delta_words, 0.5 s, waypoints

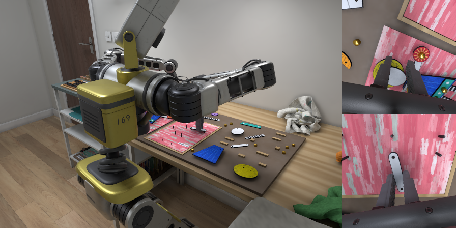R 112 516 1025, 0 100 0, 49 0 87, 15. L -10 488 1229, 0 100 0, -52 0 -86, 27. Base. Camera 555, -1 40 92, 100 3 0

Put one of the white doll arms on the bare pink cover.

R down 8 tipaway 0 close 5 L right 0 B500500500
